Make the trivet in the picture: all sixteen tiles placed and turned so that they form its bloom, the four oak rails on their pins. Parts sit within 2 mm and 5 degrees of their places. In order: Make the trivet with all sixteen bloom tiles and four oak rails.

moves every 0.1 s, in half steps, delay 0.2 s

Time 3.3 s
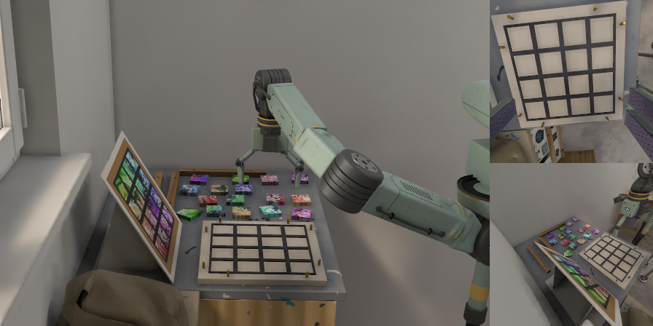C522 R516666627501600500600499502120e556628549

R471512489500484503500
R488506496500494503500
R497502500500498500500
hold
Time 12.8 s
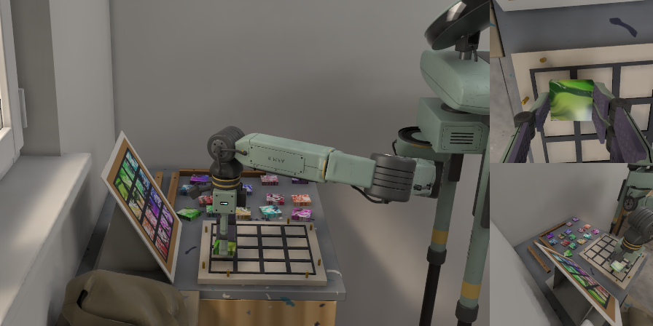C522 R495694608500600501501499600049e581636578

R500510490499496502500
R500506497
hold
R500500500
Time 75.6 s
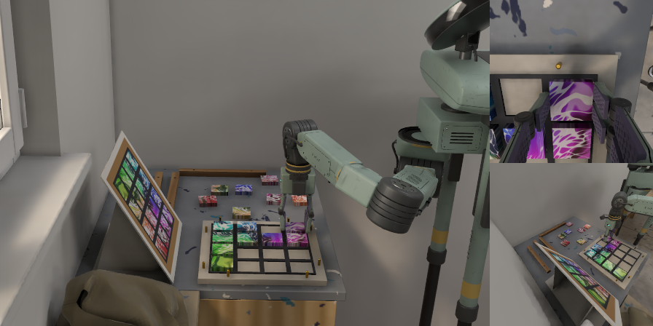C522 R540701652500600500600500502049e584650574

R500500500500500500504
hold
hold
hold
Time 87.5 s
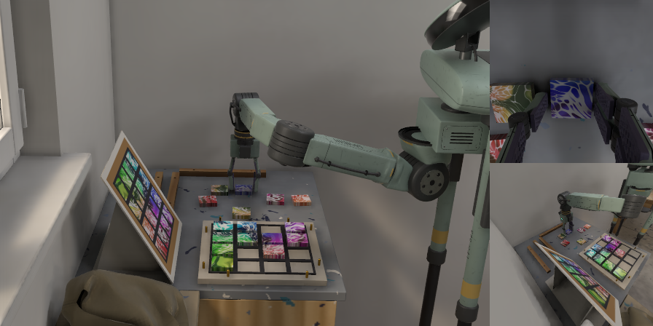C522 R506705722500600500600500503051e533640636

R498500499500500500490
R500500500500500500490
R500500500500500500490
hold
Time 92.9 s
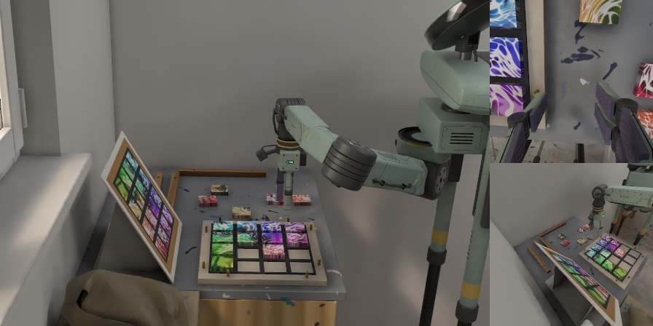C522 R537695682500600496492504600058e555634599

R538524590506496499500e441518574
R529524566504496501500
R516518536
R505510514
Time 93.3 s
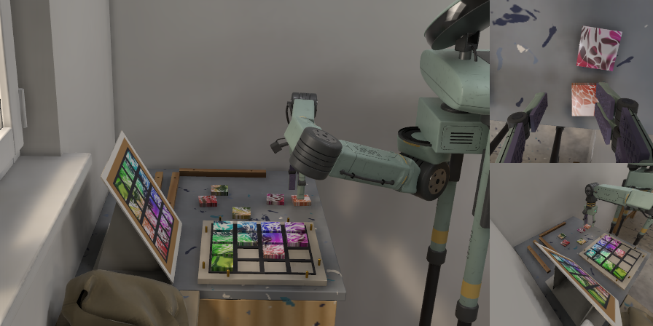C522 R547699703500600499488501599058e542636615

hold
hold
hold
R498510499
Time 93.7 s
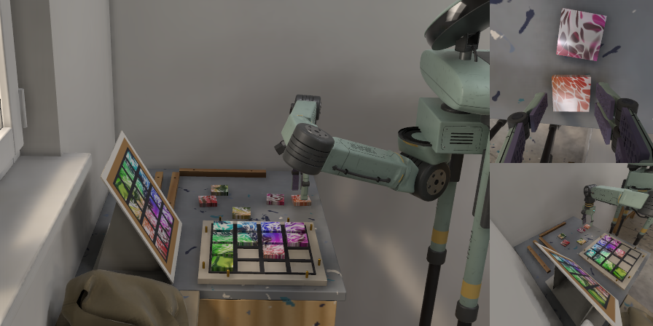C522 R548701706500600500487500599058e542636616

R498520499
R500524500
R500520500
R500512500
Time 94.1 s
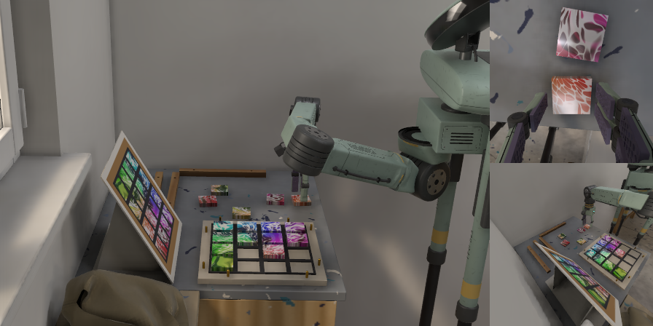C522 R548703706500600500487500599058e541637616

R500506500500498500460
R500502500500498500460
R500500500500500500460
R498500499500500500460
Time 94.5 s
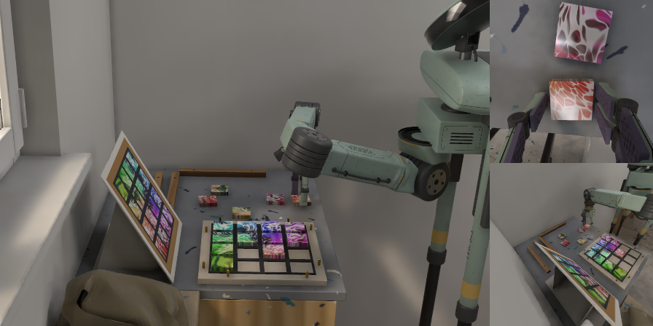C522 R548706706500600500486500599056e541638616

R500500500500500500490
R500500500500500500490
R500500500500500500490
hold
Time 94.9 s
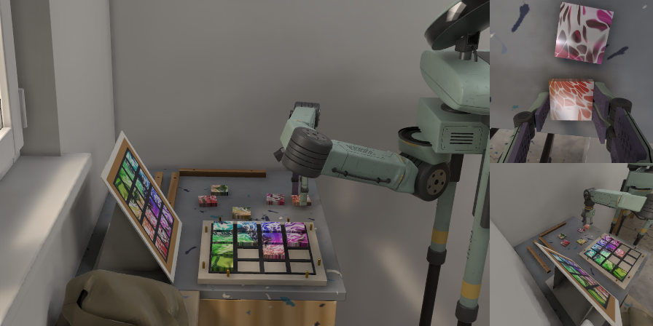C522 R548706706500600500486500599049e541638616

R500496500
R500486500
R498472496500502500500
R496458485500508500500
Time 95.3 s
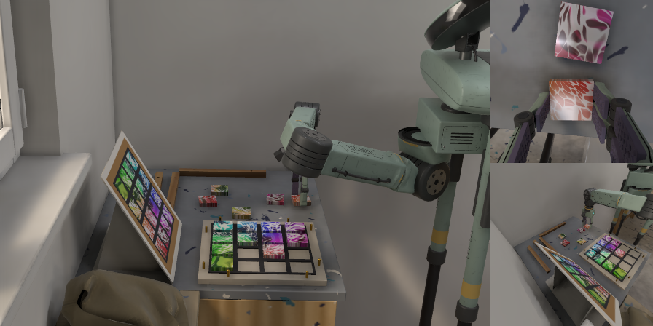C522 R548705706500600500486500599049e541638616

R493450472500514500500
R489456450500524500500
R486470428500534500500e536528430
R481486404498546499500
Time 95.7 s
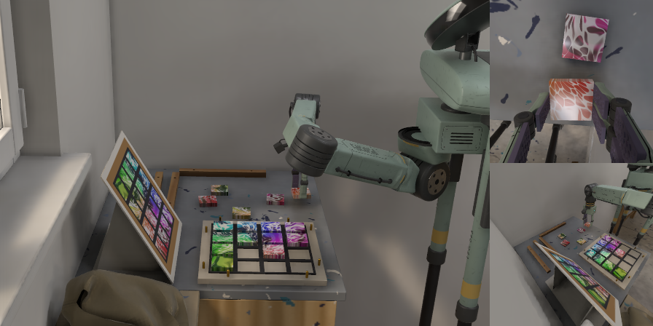C522 R547696702499600500494500600049e546636610

R475496388498554499500
R474500377498558499500e579552402
R471500370498560499500e600528404
R472500373497560500500e612498418
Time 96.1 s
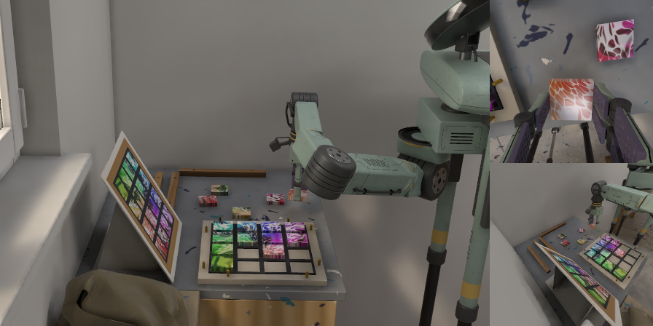C522 R542694682500600501527499596049e558647590

R473500371499562502500e618492430
R473500374499562502500e608504443
R473500371497562500500e603496457
R471502370497562500500e595494468
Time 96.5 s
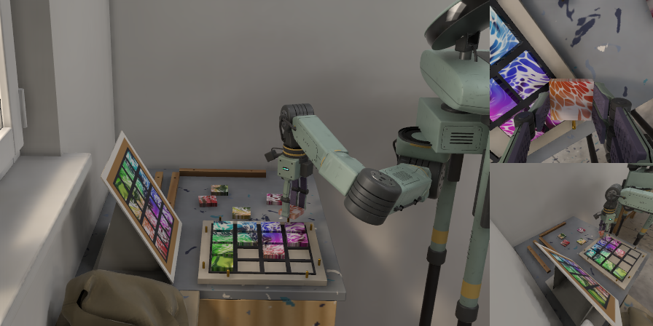C522 R537693655500600501565499576049e581648575

R472500376500560500500e587490476
R472500376500560500500e572496483
R474500380497558500500e560492489
R478502397497550500500e543500492
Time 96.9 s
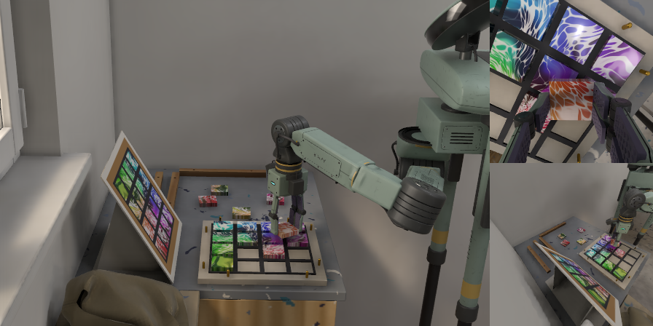C522 R531694629500600501591499541049e600647569

R481504414499542502500
R485508442499530502500
R490512463497518500500
R495510484497508500500
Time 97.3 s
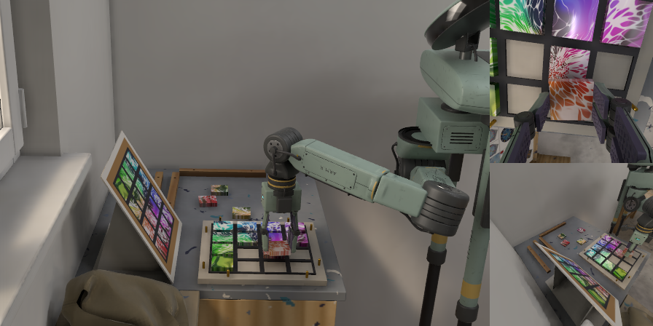C522 R527694609500600501600500509049e606650568

R498506493
R498502499500502500500
hold
hold
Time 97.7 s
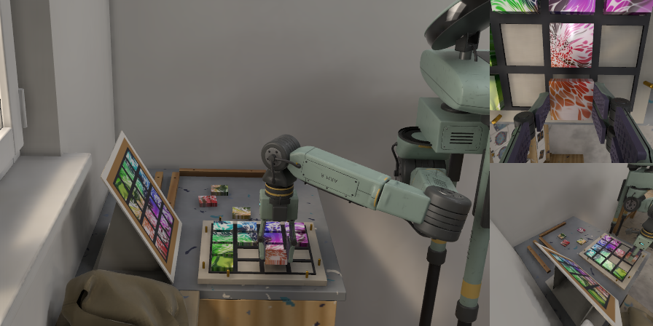C522 R526696605500600500600500503049e606651568

hold
R500510500
R499520502
R500524503
R502520501
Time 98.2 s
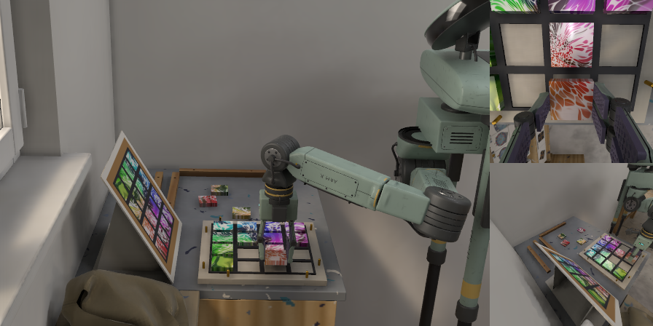C522 R526697605500600500600500503049e606652567

R500514500
hold
hold
R500500500
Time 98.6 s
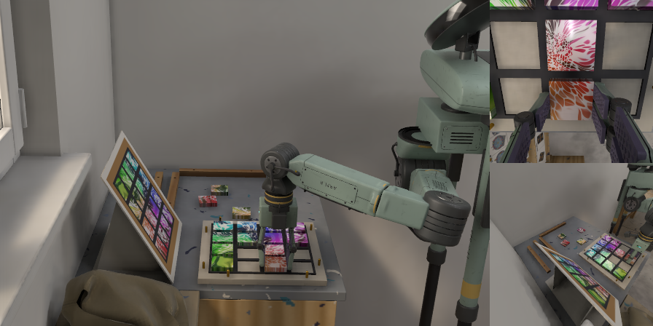C522 R526701605500600500600500503049e606653567

hold
hold
R500500500500500500510
R500500500500500500509
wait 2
R500494500
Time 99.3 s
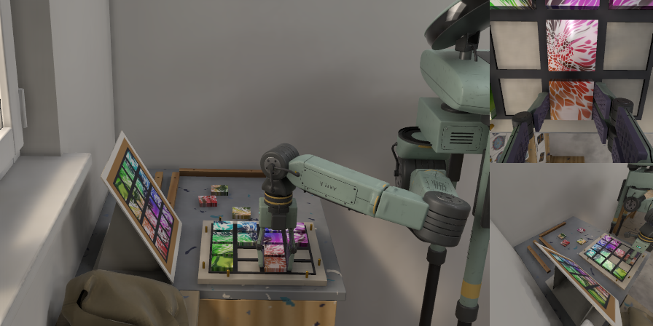C522 R526701605500600500600500503058e606653567

R500484500
R498474506500502500500
R494470515500506500500
R489476532500512500500
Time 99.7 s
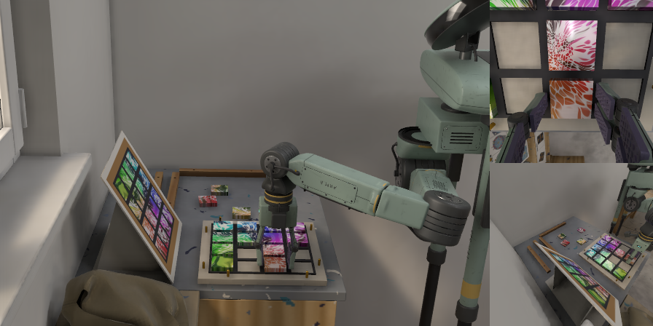C522 R526699605500600500600500503058e606652567

R483486554500520500500
R475496578500530500500
R467500600500538500500
R461502618500546500500
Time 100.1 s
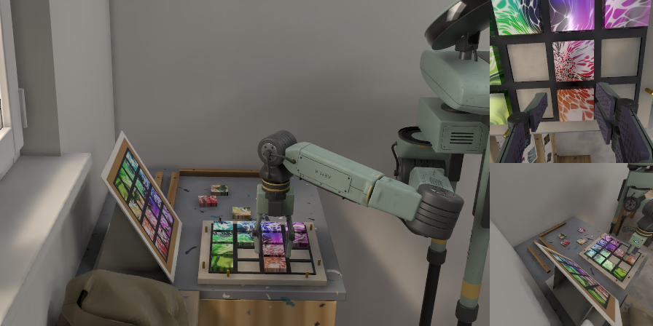C522 R523695614500600500600500492058e598649569

R458500625500550500500
R456500631500552500500
R458500633502550501500
R457500634502550501500
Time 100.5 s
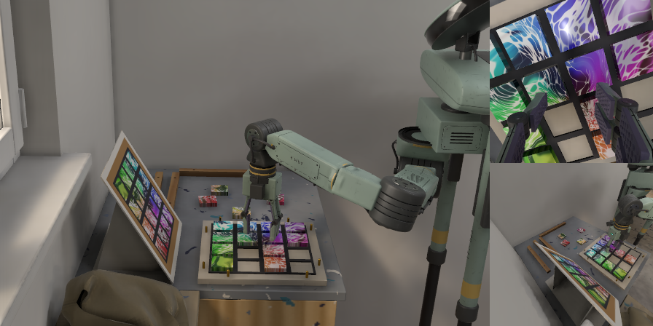C522 R515695638500600499591499460058e575648578

R455500633502552501500
R454500635502552501500
R457500634502552501500
R456500631502552501500
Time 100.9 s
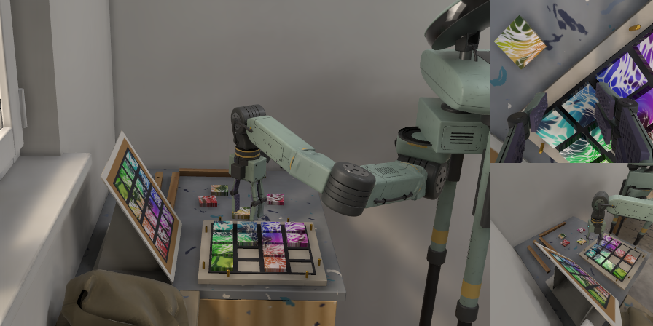C522 R506695666501600500570499429058e553647595

R455500633502552501500
R455502633502550501500
R457502627500548503500
R463504609500542503500
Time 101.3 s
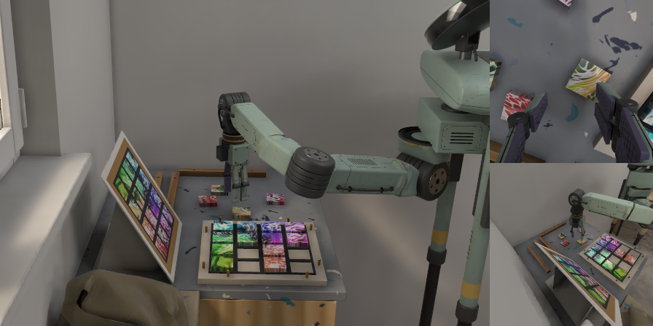C522 R497695693501600500540499408058e537647618

R470510589502536501500
R475520568502528501500
R483526544502518501500
R488524523500510503500
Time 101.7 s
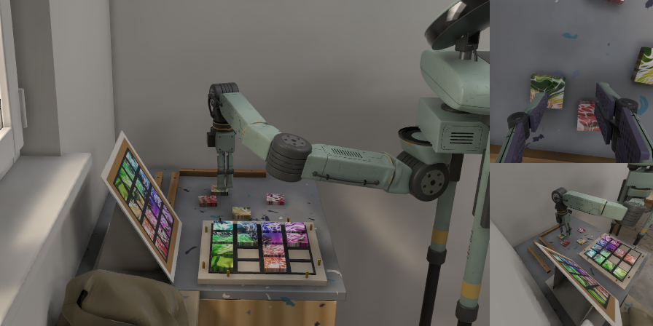C522 R490696715501600499512499401058e530649638

R494516508
R499508502502500501500
hold
R498502499
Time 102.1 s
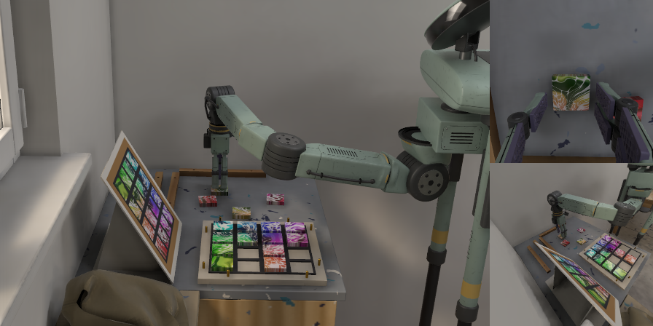C522 R488700720500600499505499400058e529651640

hold
hold
R500508500
R500516500
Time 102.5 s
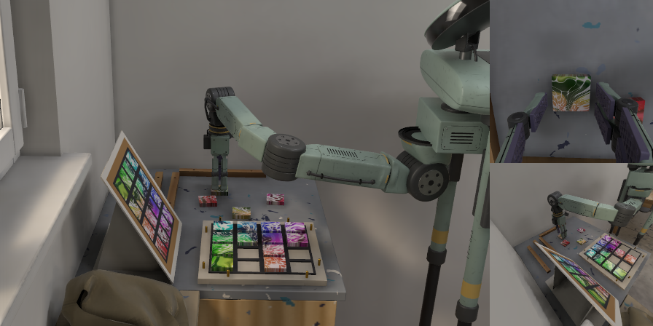C522 R488701720500600500506500400058e529651640

R500520500
R500518500
hold
R500504500500500500460
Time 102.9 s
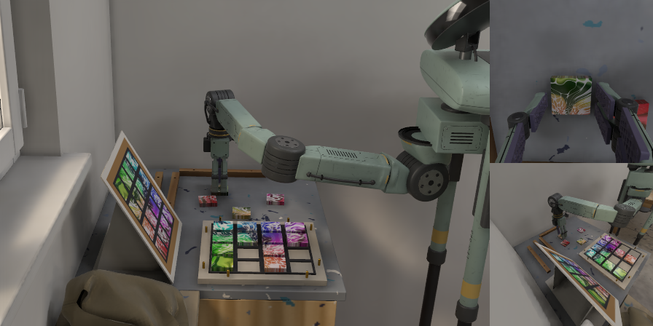C522 R488704720500600500506500400058e529653640

R500500500500500500460
R500500500500500500460
R500500500500500500460
R500500500500500500490
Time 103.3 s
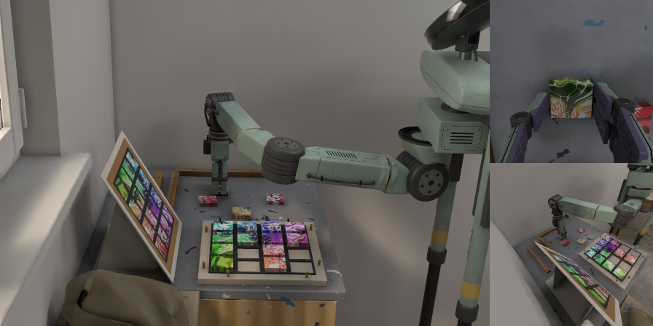C522 R488705720500600500506500400049e529653640

R500500500500500500490
R500498500500500500490
R500488500500498500500
R500472497500496500500
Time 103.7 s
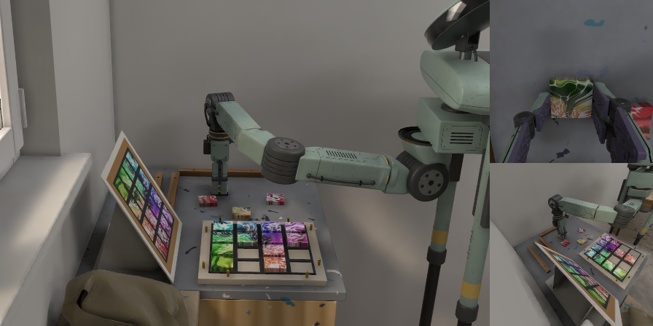C522 R488705720500600500506500400049e529653640

R503456490499492502500
R504448481499484502500
R508454469500472500500
R510468453498458499500
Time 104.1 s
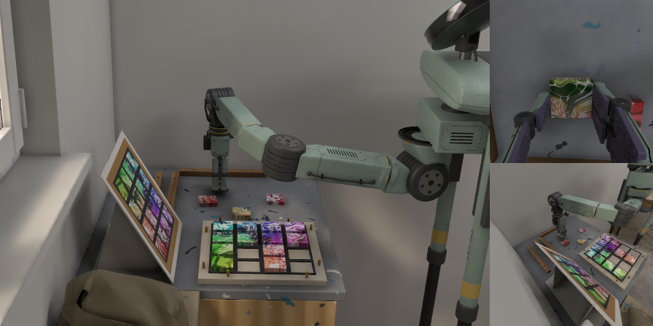C522 R488698718500600500510500400049e530649639

R513486438498446499500
R515494425498434499500
R519498413500424497500
R521500404500414497500
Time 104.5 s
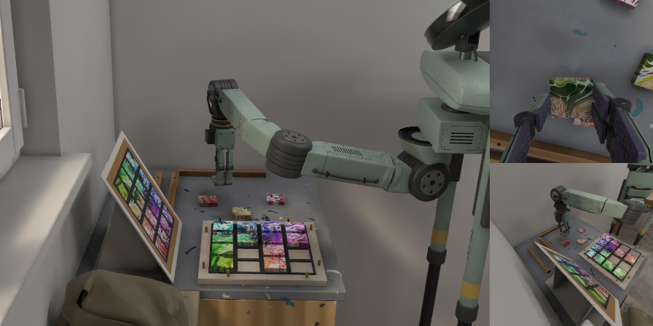C522 R491693708500600499541499409049e534645628

R521500404498412496500
R522500402498412496500
R522500402498412496500
R522500402500414497500
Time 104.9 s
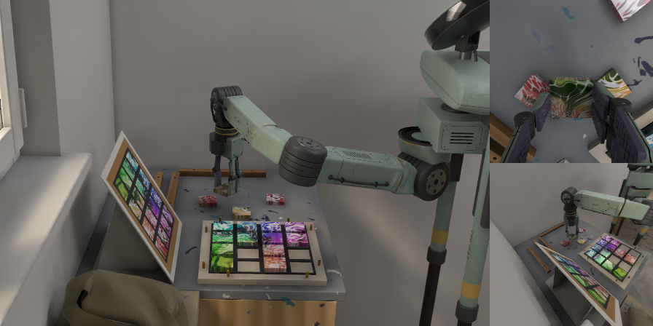C522 R495693689502600499586498449049e542643611

R521500404500414497500
R521500404500414497500
R522500402501412496500
R522500402501412496500e572492439
